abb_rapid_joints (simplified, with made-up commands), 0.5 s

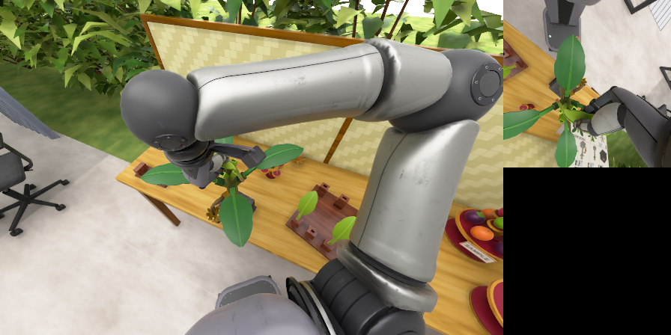R joints 139 31 85 120 -64 -90 -39, 353 -27 470, 61 -52 -60, -22 61 -76, 5, tips 13 27 105, 18 42 105, 4 46 105, -11 42 103. Torso joints 837. Base. Camera 123 -23 743, 59 -18 -79, -29 -96 0
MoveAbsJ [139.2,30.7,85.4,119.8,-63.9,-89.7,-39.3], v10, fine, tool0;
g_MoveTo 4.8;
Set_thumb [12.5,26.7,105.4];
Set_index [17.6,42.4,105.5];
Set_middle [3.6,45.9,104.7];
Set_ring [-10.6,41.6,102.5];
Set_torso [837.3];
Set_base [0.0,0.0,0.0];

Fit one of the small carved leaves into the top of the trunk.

MoveAbsJ [136.8,23.3,88.4,115.4,-67.7,-86.7,-55.6], v150, fine, tool0;
g_MoveTo 0.3;
Set_thumb [12.5,32.2,104.2];
Set_index [17.7,42.2,105.2];
Set_middle [3.6,46.1,104.6];
Set_ring [-10.8,40.1,102.0];
Set_base [0.0,0.1,0.0];
